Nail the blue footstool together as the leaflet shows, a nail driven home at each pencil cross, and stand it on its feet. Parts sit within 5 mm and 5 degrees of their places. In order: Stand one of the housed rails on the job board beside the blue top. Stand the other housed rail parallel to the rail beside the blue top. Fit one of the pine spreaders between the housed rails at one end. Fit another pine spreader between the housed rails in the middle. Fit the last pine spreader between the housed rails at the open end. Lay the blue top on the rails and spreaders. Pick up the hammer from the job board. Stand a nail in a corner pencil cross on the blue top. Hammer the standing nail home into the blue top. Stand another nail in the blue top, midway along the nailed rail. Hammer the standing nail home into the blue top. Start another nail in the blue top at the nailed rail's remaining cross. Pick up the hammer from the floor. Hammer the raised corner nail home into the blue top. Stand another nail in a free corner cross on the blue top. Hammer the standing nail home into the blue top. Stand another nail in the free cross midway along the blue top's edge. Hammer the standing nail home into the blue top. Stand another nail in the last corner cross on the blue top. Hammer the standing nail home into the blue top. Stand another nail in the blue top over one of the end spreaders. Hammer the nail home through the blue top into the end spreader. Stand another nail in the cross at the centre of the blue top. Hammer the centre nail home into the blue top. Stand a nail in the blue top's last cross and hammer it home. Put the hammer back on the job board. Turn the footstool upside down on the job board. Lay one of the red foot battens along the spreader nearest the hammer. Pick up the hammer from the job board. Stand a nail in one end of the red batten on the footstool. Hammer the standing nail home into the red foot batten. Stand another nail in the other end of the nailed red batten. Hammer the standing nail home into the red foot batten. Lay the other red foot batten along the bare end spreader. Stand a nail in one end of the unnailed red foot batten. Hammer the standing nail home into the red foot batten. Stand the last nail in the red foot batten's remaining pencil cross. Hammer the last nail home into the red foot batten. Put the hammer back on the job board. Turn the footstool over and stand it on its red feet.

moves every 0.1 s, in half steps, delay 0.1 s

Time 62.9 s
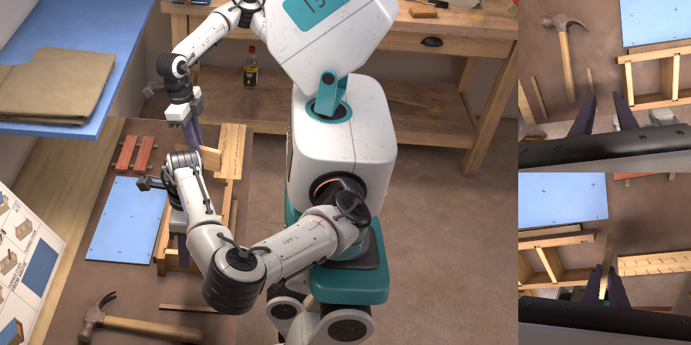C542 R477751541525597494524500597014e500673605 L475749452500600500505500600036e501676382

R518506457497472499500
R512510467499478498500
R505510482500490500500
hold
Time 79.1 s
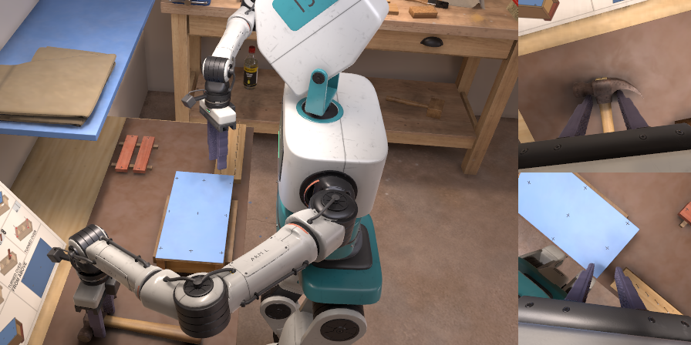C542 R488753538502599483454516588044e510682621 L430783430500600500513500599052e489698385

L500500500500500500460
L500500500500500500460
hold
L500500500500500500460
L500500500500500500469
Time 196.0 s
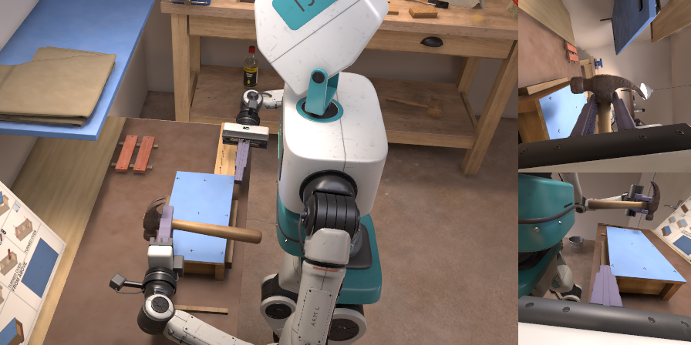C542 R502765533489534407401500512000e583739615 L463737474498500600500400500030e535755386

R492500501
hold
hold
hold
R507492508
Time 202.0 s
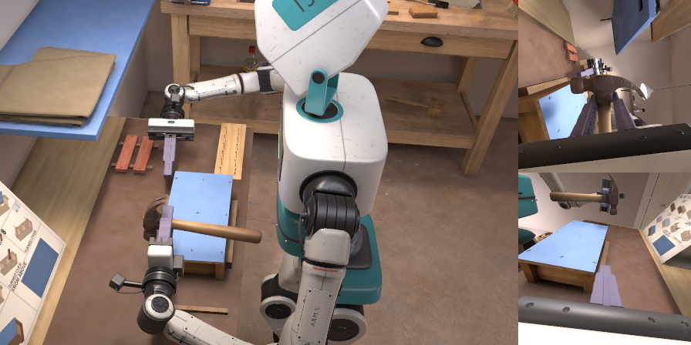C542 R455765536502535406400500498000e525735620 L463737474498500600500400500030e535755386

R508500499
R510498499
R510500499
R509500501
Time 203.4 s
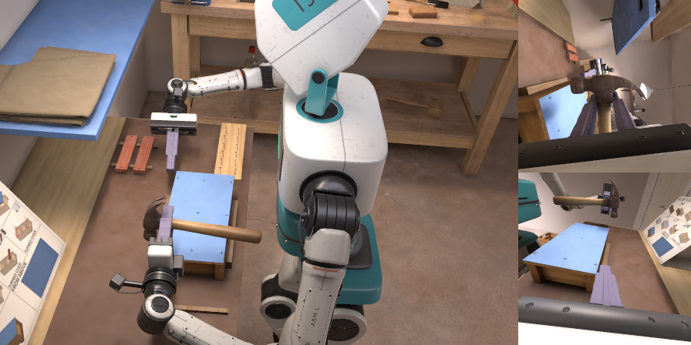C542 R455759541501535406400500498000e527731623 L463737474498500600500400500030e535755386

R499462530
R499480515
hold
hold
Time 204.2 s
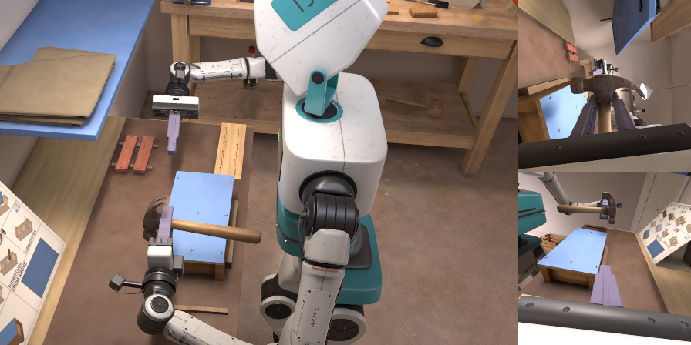C542 R458754550497535406400500503000e534725628 L463737474498500600500400500030e535755386

R561514573498520501500
R565512578500522500500
R567510577500520500500e544330520 Le500500500
R567512577499520498500e516340499
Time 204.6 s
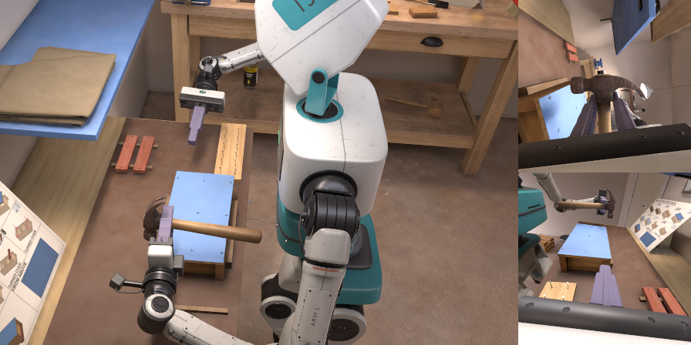C542 R472757566483535408402500518000e550697635 L463737474498500600500400500030e535755386

R564510583500522500510
R566510584498522501500
R566510584498522501520
R566510584500522500500
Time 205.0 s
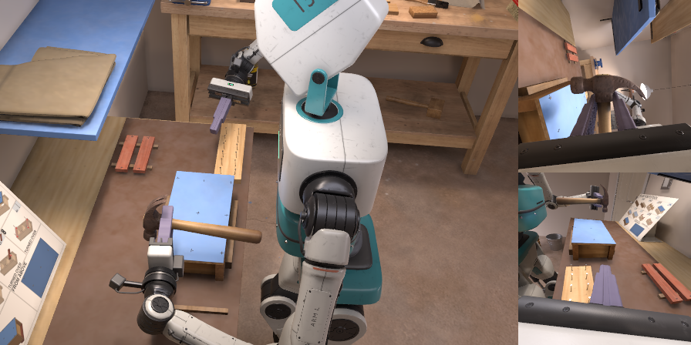C542 R487759585466534412407500536016e553676632 L463737474498500600500400500030e535756386

R566514582500522500508
R564524576498520501500
R557536568498518501500
R544540553498514501500
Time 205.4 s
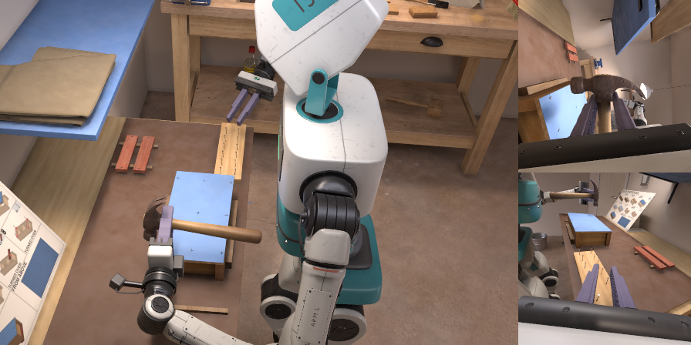C542 R500764602452534419414499551024e555674631 L463737474498500600500400500030e535756386

R533538538499510498500
R519524519
hold
R499502498500500500500
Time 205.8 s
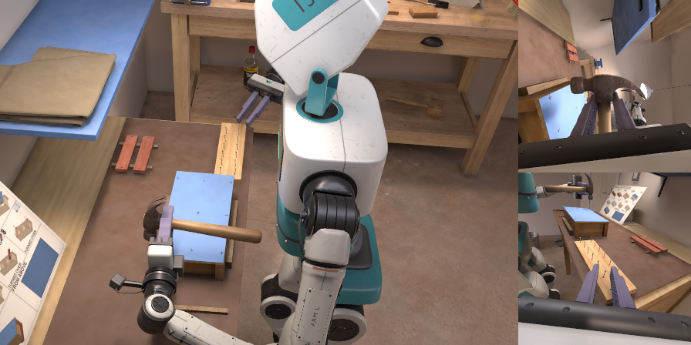C542 R505769607449534421416500555024e555678632 L463737474498500600500400500030e535756386

hold
hold
Re508500499
Re521504500
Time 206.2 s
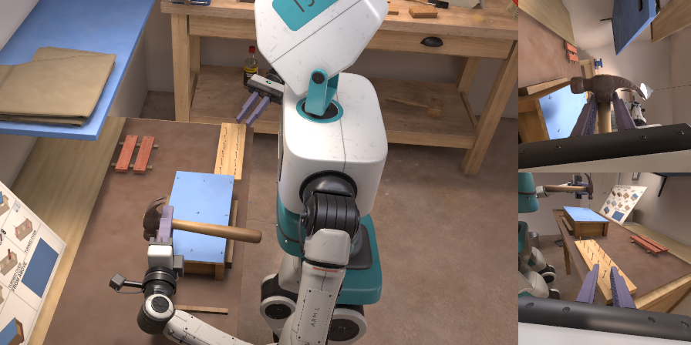C542 R505769607449534421416500555024e556678632 L463737474498500600500400500030e535756386

Re527508500
Re529510499
Re533510498
Re533512498
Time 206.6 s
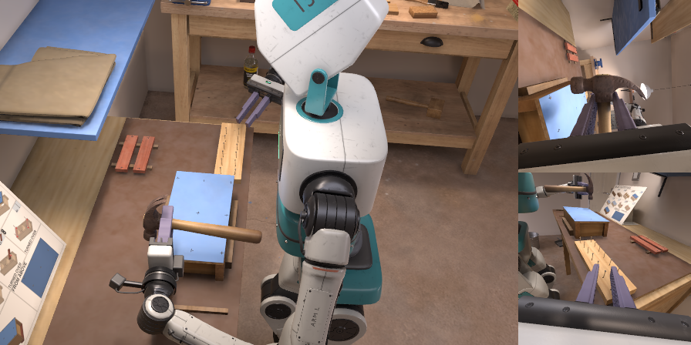C542 R504769607449534421416500555024e562681632 L463737474498500600500400500030e535756386

Re533516498
Re530514497
Re529516497
Re530518497
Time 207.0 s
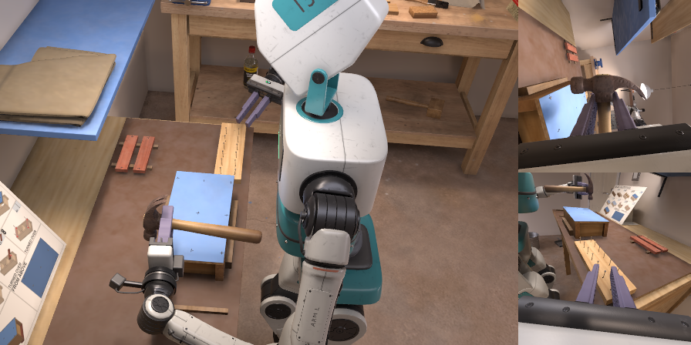C542 R505769607449534421416500555024e569684632 L463737474498500600500400500030e535756386

Re532516494
R503500501e530522495
Re533520492
Re531522492
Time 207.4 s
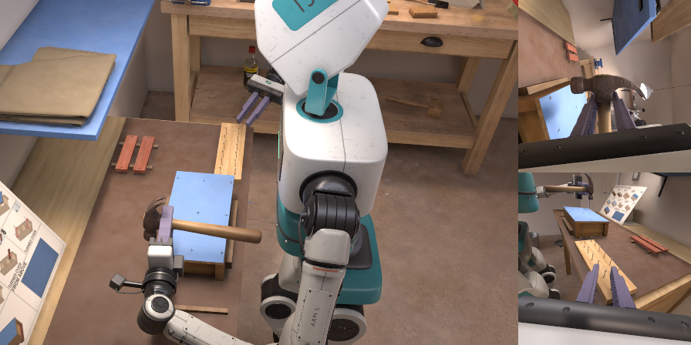C542 R505769607449534421416500555024e576688630 L463737474498500600500400500030e535756386

Re531528492
Re534528489
Re532534490
Re532536488
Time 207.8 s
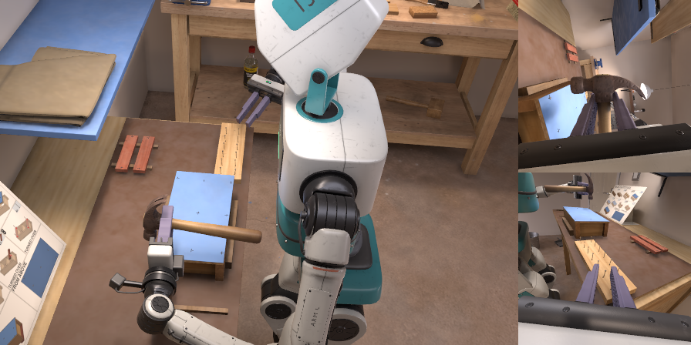C542 R505769607449534421416500555024e583694628 L463737474498500600500400500030e535755387

Re529538487 Le497502499
Re529542485
Re528544483
Re526548481
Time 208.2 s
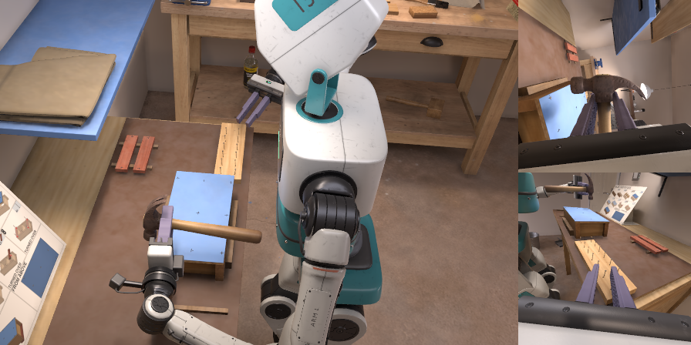C542 R505769607449534421416500555024e590703625 L463737474498500600500400500030e535756386

Re523548480
R500500500e522554476
Re517558476
Re513558475
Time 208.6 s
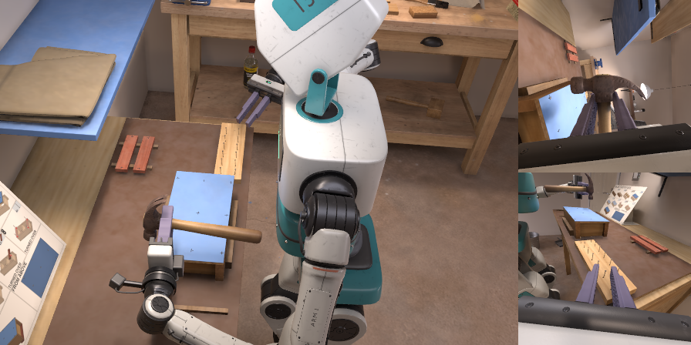C542 R505769607449534421416500555024e594715620 L463737474498500600500400500030e535755386

Re509558474
Re505560471
Re499560471
Re493560473
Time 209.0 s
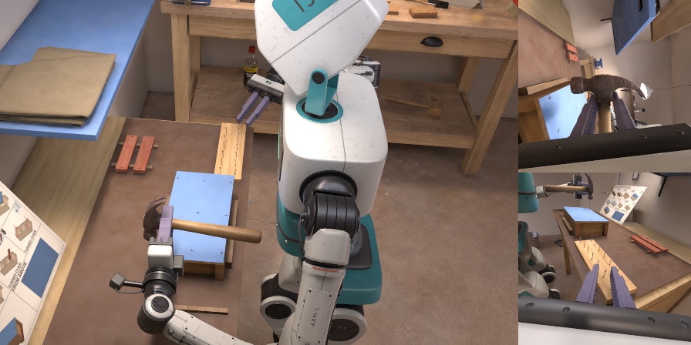C542 R505769607448534421416500555024e595728613 L463737474498500600500400500030e535755386

Re493546479
hold
hold
hold
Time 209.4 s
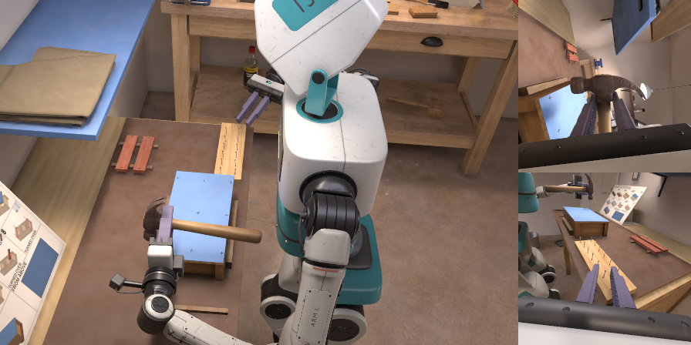C542 R505769607449534421416500555024e595734611 L463737474498500600500400500030e535756386

L500460466499500549500
L498426434499500597500
L498426434498500614500
L497444451498500614500
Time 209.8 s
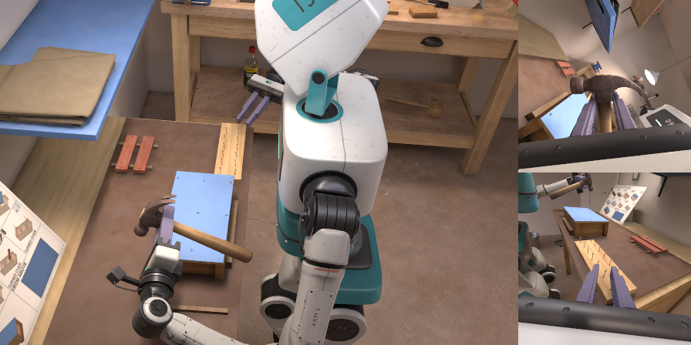C542 R505769607449534421416500555024e595734611 L463726464498500600553415501030e533756387

L496454461498500614500
L498462467498500606500
L500476479498500568500
L500490494499500523511
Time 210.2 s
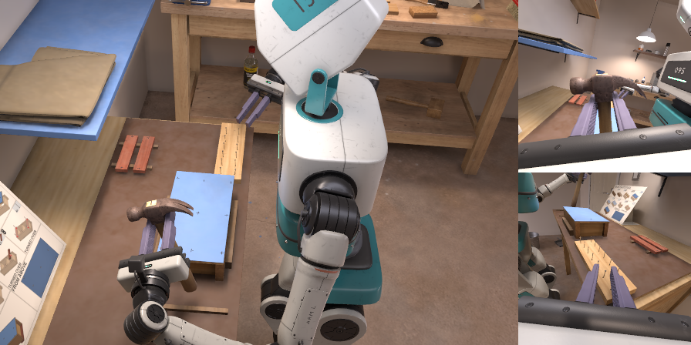C542 R505769607449534421416500555024e595734611 L462719457498500600596471502030e527758392

hold
hold
hold
hold
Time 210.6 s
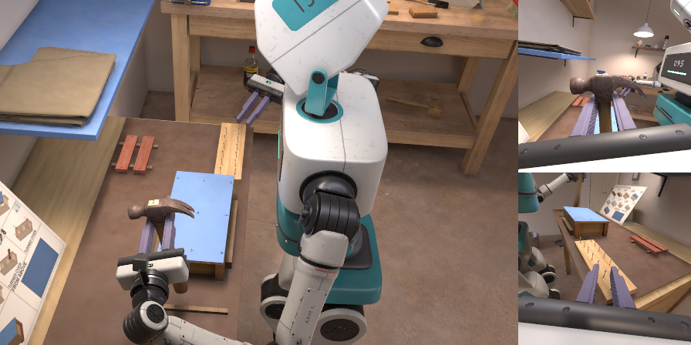C542 R505769607449534421416500555024e595734611 L462719457498501600596472502041e527758392

hold
L500496500501500502460
hold
L500498500
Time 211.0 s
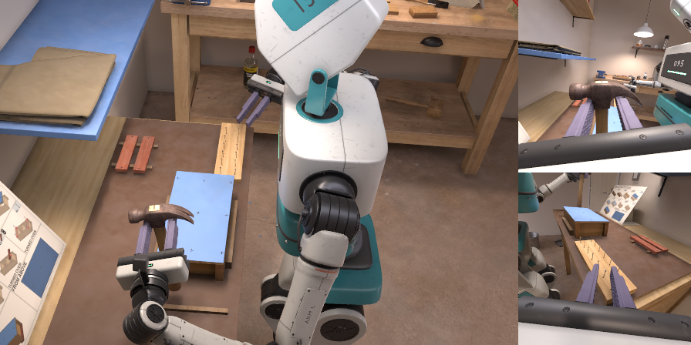C542 R505769607449534421416500555024e595734611 L462718457498500600596473502041e527758392

hold
hold
hold
L501500502501500491500
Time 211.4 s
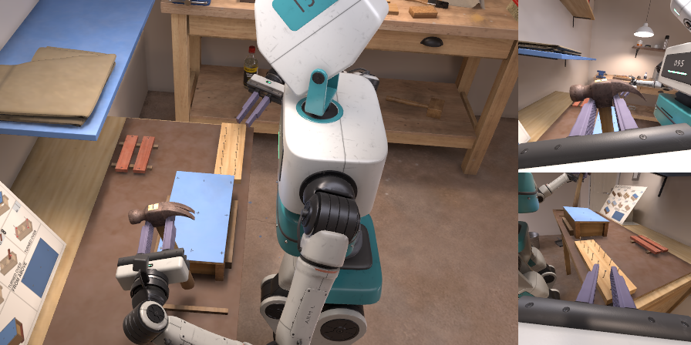C542 R505769607449534421416500555024e595734611 L462718457498500600596473502031e527758392

L500514515501500451500
L503528529503500409500e525486473
L504538539503500390500
L504544545502500388500
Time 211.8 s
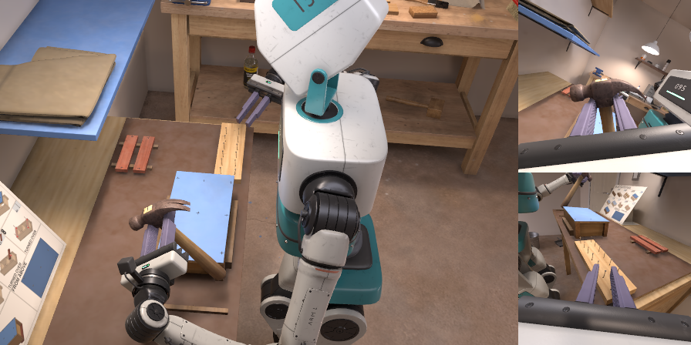C542 R505769607449534421416500555024e595733611 L462724462498500600566425501031e532756388

L504560560502500388500
L505572568502500394500
L504550545502500434500
L503516516
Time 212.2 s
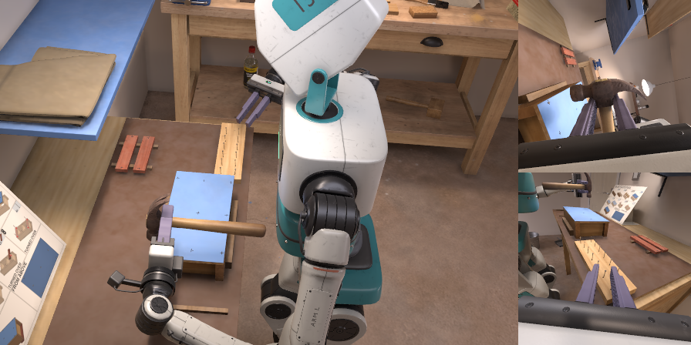C542 R505769607449534421416500555024e595733611 L463737474498499600501400499031e535756387

L503500501499500498500
hold
R500502500500500500493
R494516495e496494508 L500496500
